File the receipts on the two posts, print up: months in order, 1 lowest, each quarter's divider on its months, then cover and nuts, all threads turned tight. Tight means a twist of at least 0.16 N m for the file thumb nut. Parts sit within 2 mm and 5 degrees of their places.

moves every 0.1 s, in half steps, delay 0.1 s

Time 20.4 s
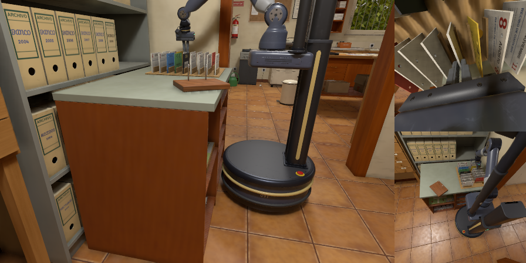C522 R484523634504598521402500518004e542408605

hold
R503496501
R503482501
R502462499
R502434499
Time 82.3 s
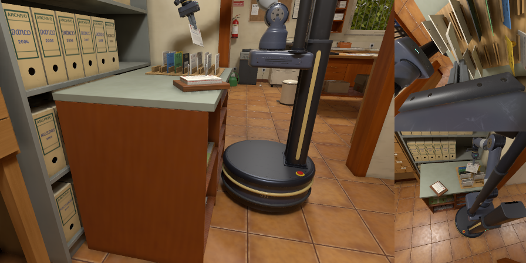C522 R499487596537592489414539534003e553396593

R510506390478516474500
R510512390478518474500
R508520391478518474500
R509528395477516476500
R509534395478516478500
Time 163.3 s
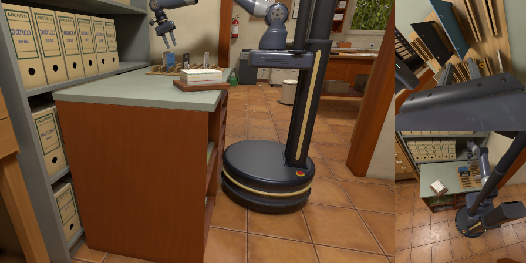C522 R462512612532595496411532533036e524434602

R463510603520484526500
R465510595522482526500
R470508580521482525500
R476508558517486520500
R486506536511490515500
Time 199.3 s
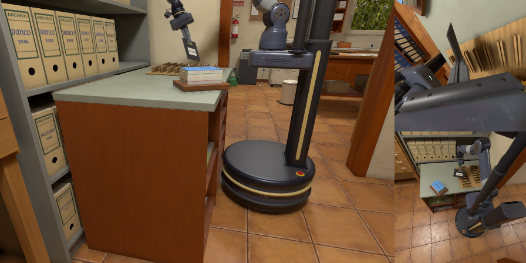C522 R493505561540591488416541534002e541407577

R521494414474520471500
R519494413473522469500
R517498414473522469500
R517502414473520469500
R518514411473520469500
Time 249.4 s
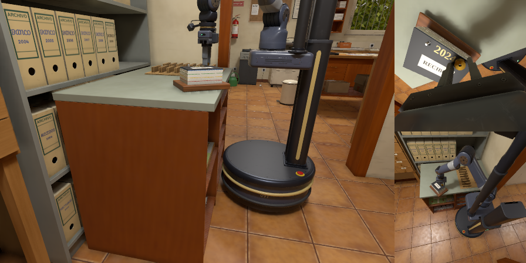C522 R514526498500600500520500598035e558407540

R501498502500384500500
R501498502500384500500
R501498502500384500500
R501498502500384500500
R501498502500386500500
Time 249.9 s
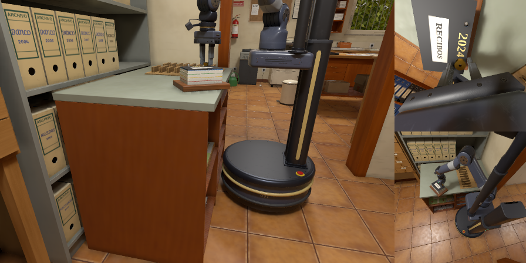C522 R514526498500600500421500562035e557407540

R501498502500386500500
R503500501500386500500
R503500501500386500500
R501498502500384500500
R501498502500384500500
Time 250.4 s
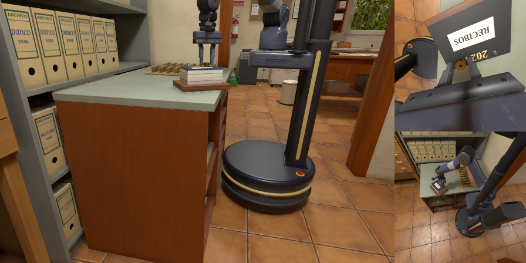C522 R514526498500600500414501448035e557408540

R501498502498384501500
R501498502498384501500
R501498502501386502500
R500500500501386502500
R500500500500392500465
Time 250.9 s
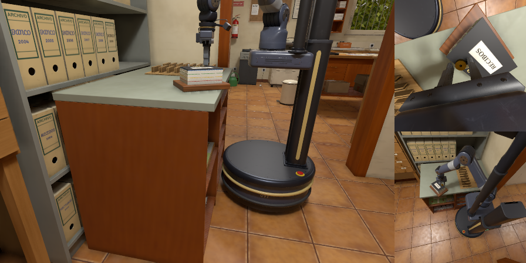C522 R514526498500600501508501400035e558407540

R501498502500434500500
R502498503500478500500
hold
hold
hold
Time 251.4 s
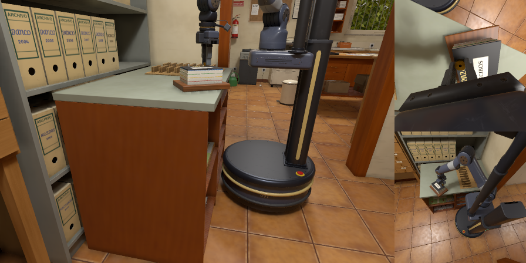C522 R514526498500600500546501411023e558407540

R503498501500546500500
R503498501500590500500
R503498501500606500500
R501498502500608500500
R501498502498606501500
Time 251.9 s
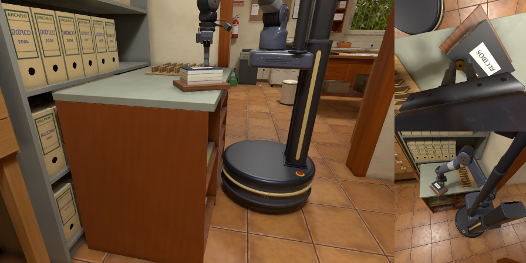C522 R514526498500600501474501404023e557408540

R501498502498606501500
R501498502500608500500
R503498501500606500500
R503498501500608500500
R503498501500608500500
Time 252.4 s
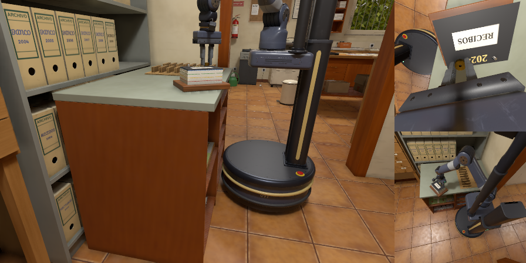C522 R514526498500600501404500472023e557408540

R503498501498608501500
R503498501498606501500
R504498502500606500500
R504498502500606500500
R504498502500606500500
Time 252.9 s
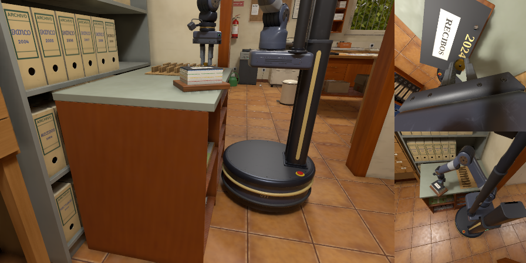C522 R514526498500600501420500560023e557408540

R504498502500608500500
R503498501500608500500
R503498501500608500500
R503498501498606501500
R503498501498608501500
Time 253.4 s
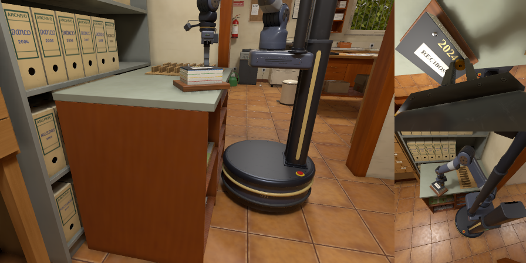C522 R514526498500600501509499600023e557408540

R503498501500608500500
R503498501500608500500
R503496501498606501500
R503496501498606501500
R503496501500608500500
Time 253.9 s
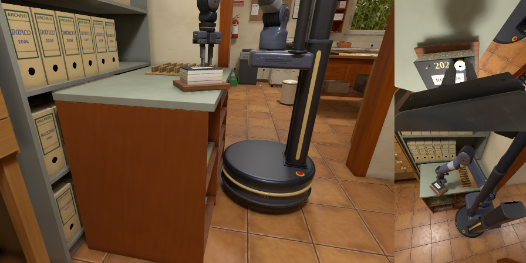C522 R514526498500600501590500544023e557408540

R503496501500608500500
R503496501498608501500
R503496501498600501512
R503496501500560500500
R503498501500522500500
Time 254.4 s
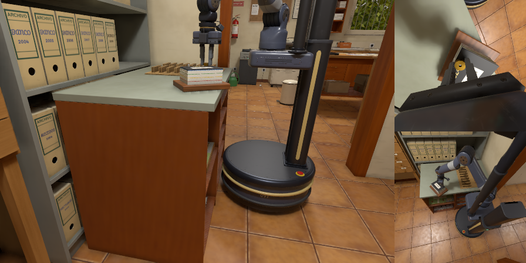C522 R514526498500600500588500452029e557408540

hold
hold
hold
R501498502500450500500
R499498503500402500500
R499498503500386500500
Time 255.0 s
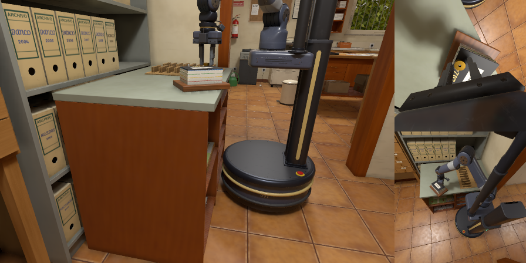C522 R514526498500600500592500462035e557408540

R501500502500386500500
R501500502500382500500
R501498502500382500500
R501498502500386500500
R501498502500386500500
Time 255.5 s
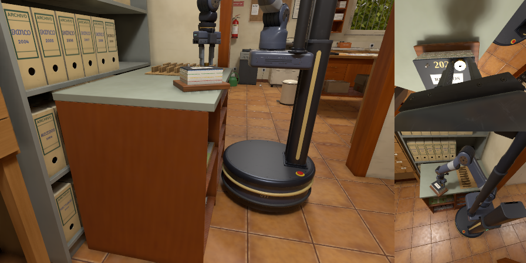C522 R514526498500600501568500573035e557408540

R501500502500384500500
R501498502500386500500
R503498501500384500500
R503498501500384500500
R501500502500384500500
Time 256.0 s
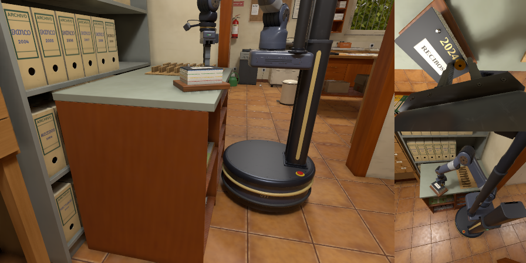C522 R514526498500600500477500597035e557407540

R501498502500384500500
R501498502500384500500
R501498502500384500500
R501500502500384500500
R501500502500386500500
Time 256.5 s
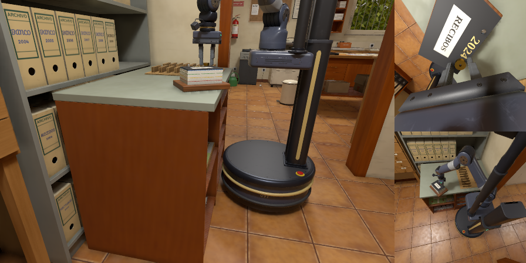C522 R514526498500600500402500522035e557407540

R501498502501384502500
R501498502501384502500
R501498502500384500500
R501498502500384500500
R501498502500384500500
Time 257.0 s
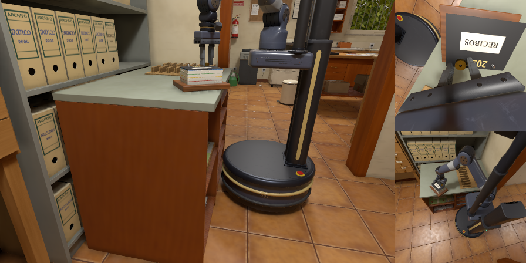C522 R514526498500600500436500423035e557408540

R503498501500384500500
R501500502500384500500
R501500502500392500465
R500498500500434500500
R501498502500478500500
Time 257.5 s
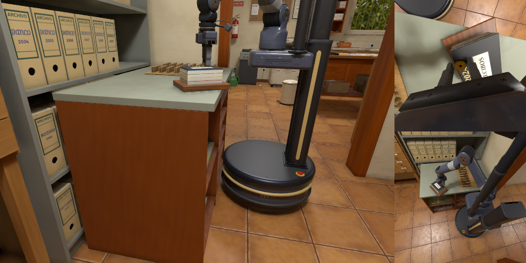C522 R514526498500600501538501407035e557408540

hold
hold
hold
R501498502498542501500
R501498502498584501500
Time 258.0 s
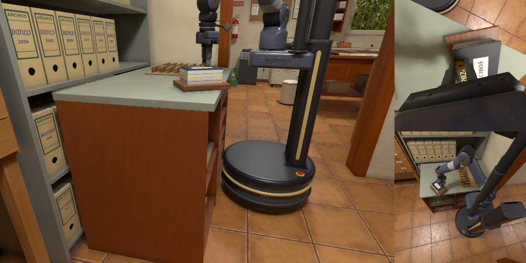C522 R514526498500600501547500412023e557408540

R501498502500600500500
R501498502500600500500
R501498502500600500500
R501498502500600500500
R501498502500600500500
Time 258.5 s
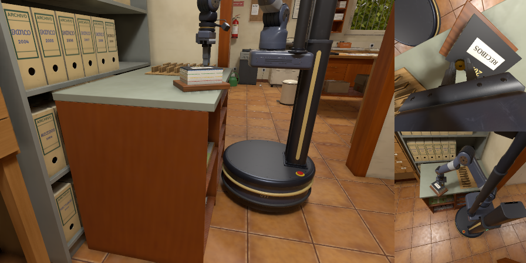C522 R514526498500600500461500408023e557408540

R501498502500600500500
R501498502500600500500
R501498502500602500500
R502498503500600500500
R502498503500600500500
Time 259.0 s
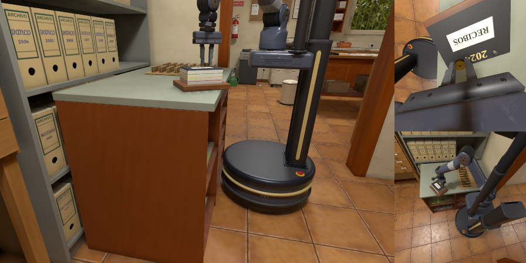C522 R514526498500600500401500488023e557408540

R502498503500600500500
R502498503500600500500
R502498503500600500500
R502498503500600500500
R502498503500600500500
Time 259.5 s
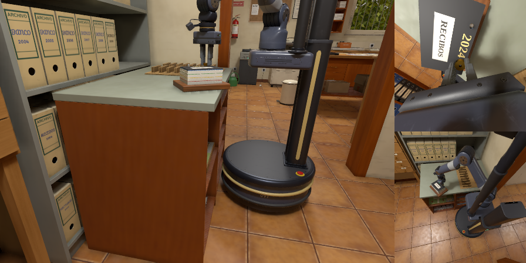C522 R514526498500600500427500568023e557408540

R504498502500600500500
R504498502500600500500
R504498502500600500500
R504498502500600500500
R503498501500600500500
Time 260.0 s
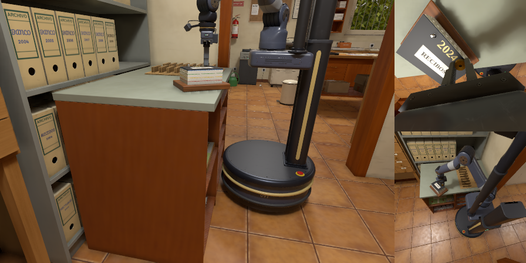C522 R513526498500600500513500599023e557408540

R503498501500598500500
R503498501500594500500
R503498501500574500500
R503498501500550500500
R503498501500538500500
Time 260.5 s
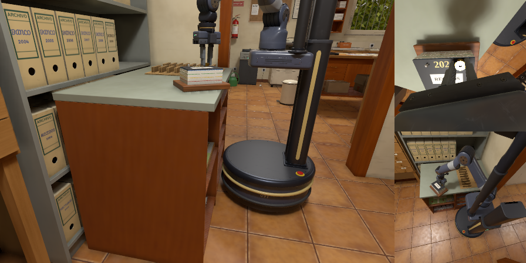C522 R514526498500600500586500551023e557408540

R503498501500536500500
R503498501500536500500
R503498501500536500500
R503498501500536500500
R503498501500536500500
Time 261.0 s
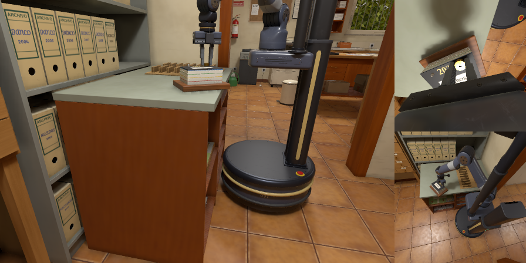C522 R514526498500600500598500521023e557408540

R503498501500536500500
R503498501500538500500
R503498501500538500500
R503498501500534500500
R501498502500526500500
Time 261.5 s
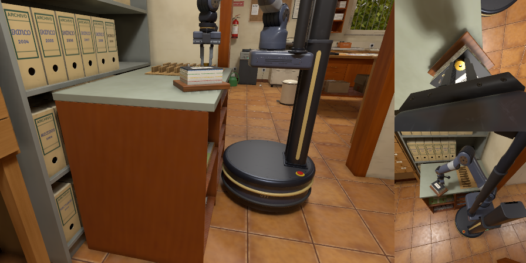C522 R514526498500600500599500486023e557408540

R501498502500518500500
R501498502500496500500
hold
hold
hold
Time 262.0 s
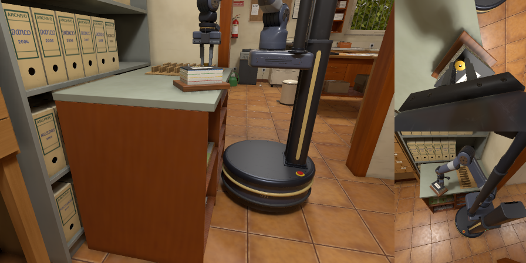C522 R514526498500600501597500477023e557408540

hold
R501498502498508501500
R501498502498516501500
R501498502500514500500
R501498502500508500517
hold
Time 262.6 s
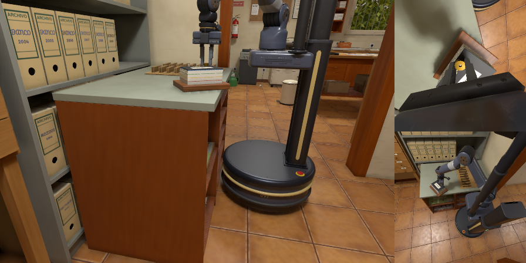C522 R514526498500600500596500471024e557408540

hold
R501498502500500500500
R503496501
R503482501
R503464501500498500506
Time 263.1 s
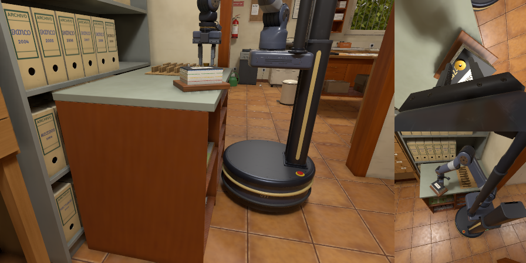C522 R514526498500600500595500470040e557407540

R509446499500486500500
R520440498500472500500
R539460491500456500500
R557486487500440500500
R568498486500434500500
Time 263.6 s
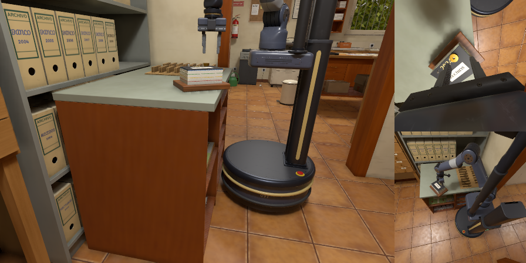C522 R520514497500600500600500496046e564401544

R573498486500434500500
R574500485500434500500
R576500484500434500500
R574500485500436500500
R574500485500434500500
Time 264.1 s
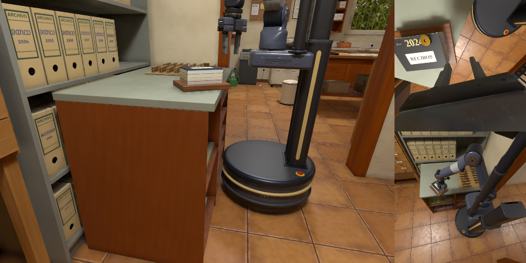C522 R542514492499600500579501562046e576396542

R572498484500434500500
R572498484499434498500
R571500487501438497500
R564500486500444500500
R550502490500458500500
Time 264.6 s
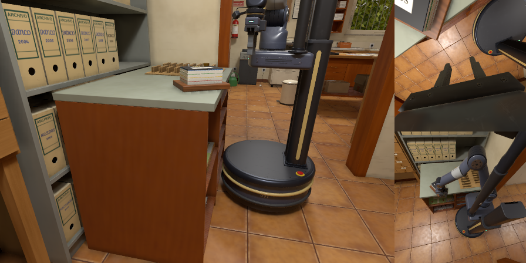C522 R561515488499600500530500596046e585393540

R535504493500476500500
R520504498499490498500
R505504501
R499502503
hold
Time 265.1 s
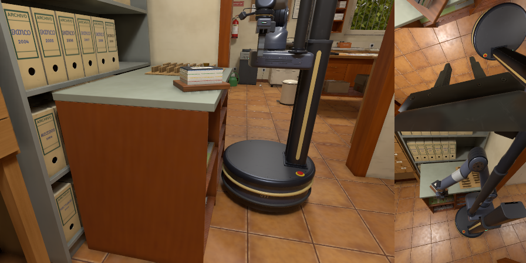C522 R566516487500600500518500598046e587393540

R501498502500500500500
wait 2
B499504500
B498512500
B496520500
B494528500
B492535500
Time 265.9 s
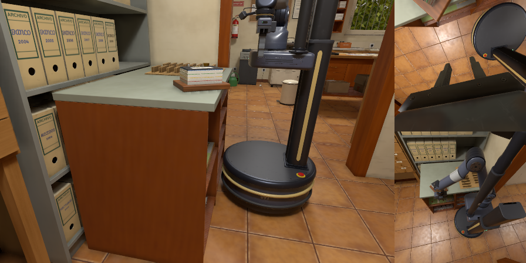C522 R566516482500600500518500598046e587393535

B491542500
B490548500
B489553500
B488559500
B487563500
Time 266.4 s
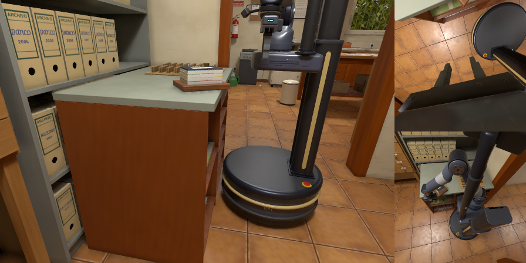C522 R564516454500600500518500598046e585394503

B486565500
B485566500
B485568500
B486567500
B487566500
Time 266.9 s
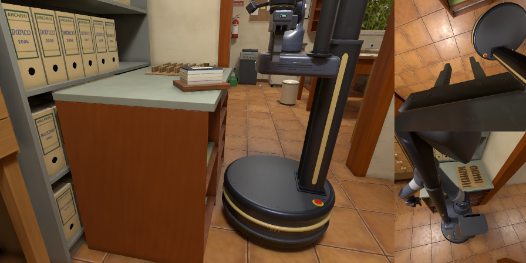C522 R562516420500600500518500598046e583394473

B487564500
B487562500
B487558500
B489552500
B490546500
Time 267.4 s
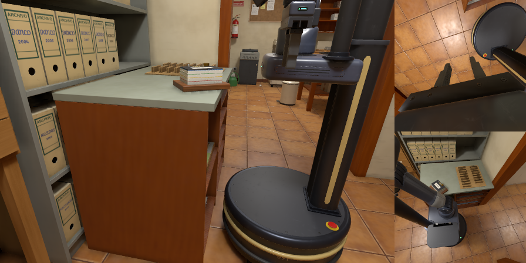C522 R559516385500600500518500598046e580393438

B491541500
B493533500
B495526500
B496518500
B498509500
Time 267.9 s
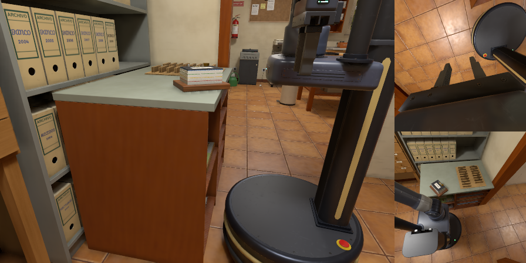C522 R557516363500600500518500598046e578393416

hold
hold
hold
hold
B499501498
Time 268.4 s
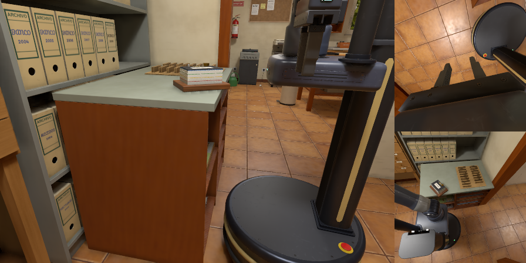C522 R557516361500600500518500598046e578393414

B495502491
B490504481
B485507471
B480510461
B475513452
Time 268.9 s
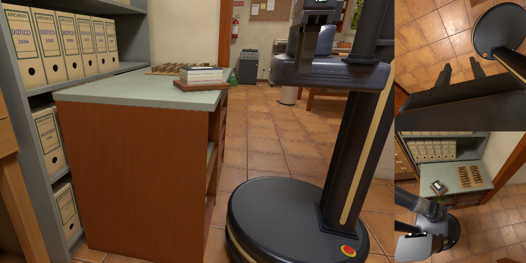C522 R555516361500600500525500597046e580394412

B470515444
B467517437
B464519430
B462521426
B461521424
